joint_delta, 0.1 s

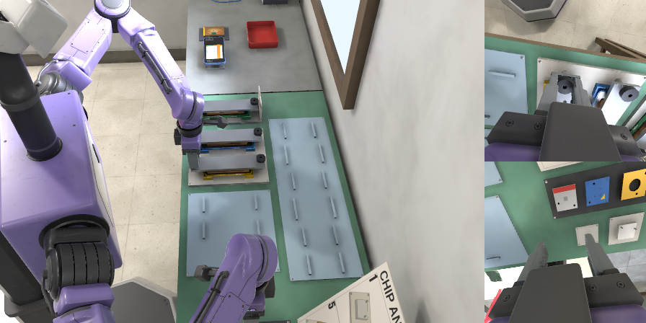R joints 155 96 36 133 -41 -128 102, 353 -347 981, 0 0 -100, -28 -96 0, 63. L joints 118 50 52 130 -64 -79 -102, 373 167 880, 0 0 -100, 30 95 0, 25. Torso joints 726. Base. Camera 213 -705 1879, 22 62 -76, 94 -34 0

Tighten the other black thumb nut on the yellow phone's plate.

R500498499500500502500500 L466516534501492472245492 B500500500
